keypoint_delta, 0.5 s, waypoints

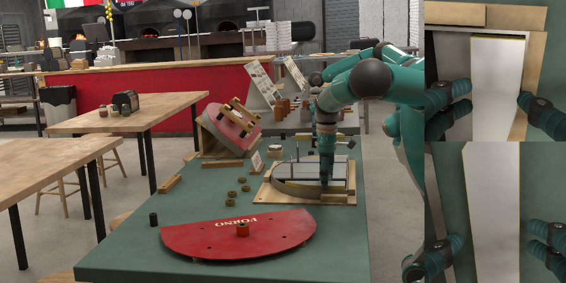R 432 497 2180, 0 100 0, -27 0 -96, 62, tips 0 -40 146, 12 39 147, -12 39 147. L 297 472 1416, -6 100 2, -27 0 -96, 42, tips 0 30 145, 12 -30 146, -12 -30 146. Base. Camera 522, -2 22 97, 100 8 0

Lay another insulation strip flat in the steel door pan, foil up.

R500500500496500486504500514t500508500i500492500m500492500 L500500500498500495501500505t500503500i500497500m500497500
